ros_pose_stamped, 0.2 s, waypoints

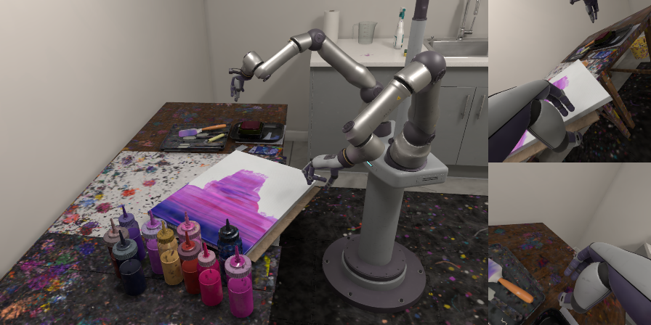R 656 -368 162, 23 -5 -97, 10 -99 7, 34, tips 16 26 137, 25 76 138, 5 77 138, -11 30 88. L 442 333 75, 16 -12 -98, -78 60 -20, 43, tips 16 -22 137, 25 -81 138, 6 -81 138, -11 -31 88. Camera 809 1423 845, -8 -86 -51, -99 13 -6
right_pose: {position: {x: 0.6564, y: -0.3677, z: 0.1616}, orientation: {x: 0.991, y: 0.056, z: 0.114, w: 0.030}}
right_gripper: {position: 0.0340}
right_thumb: {thumb_x: 0.0163, thumb_y: 0.0261, thumb_z: 0.1369}
right_index: {index_x: 0.0247, index_y: 0.0762, index_z: 0.1375}
right_middle: {middle_x: 0.0055, middle_y: 0.0769, middle_z: 0.1379}
right_ring: {ring_x: -0.0108, ring_y: 0.0302, ring_z: 0.0881}
left_pose: {position: {x: 0.4420, y: 0.3333, z: 0.0748}, orientation: {x: -0.439, y: 0.893, z: -0.090, w: 0.047}}
left_gripper: {position: 0.0426}
left_thumb: {thumb_x: 0.0164, thumb_y: -0.0220, thumb_z: 0.1372}
left_index: {index_x: 0.0252, index_y: -0.0813, index_z: 0.1379}
left_middle: {middle_x: 0.0055, middle_y: -0.0809, middle_z: 0.1380}
left_ring: {ring_x: -0.0109, ring_y: -0.0307, ring_z: 0.0876}

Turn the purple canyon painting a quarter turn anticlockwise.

right_pose: {position: {x: 0.6565, y: -0.3677, z: 0.1615}, orientation: {x: 0.991, y: 0.056, z: 0.114, w: 0.030}}
right_gripper: {position: 0.0338}
right_thumb: {thumb_x: 0.0166, thumb_y: 0.0259, thumb_z: 0.1371}
right_index: {index_x: 0.0250, index_y: 0.0763, index_z: 0.1375}
right_middle: {middle_x: 0.0055, middle_y: 0.0773, middle_z: 0.1374}
right_ring: {ring_x: -0.0109, ring_y: 0.0302, ring_z: 0.0883}
left_pose: {position: {x: 0.4485, y: 0.3436, z: 0.1078}, orientation: {x: -0.439, y: 0.893, z: -0.089, w: 0.046}}
left_gripper: {position: 0.0445}
left_thumb: {thumb_x: 0.0165, thumb_y: -0.0212, thumb_z: 0.1372}
left_index: {index_x: 0.0250, index_y: -0.0822, index_z: 0.1382}
left_middle: {middle_x: 0.0055, middle_y: -0.0821, middle_z: 0.1379}
left_ring: {ring_x: -0.0109, ring_y: -0.0308, ring_z: 0.0879}
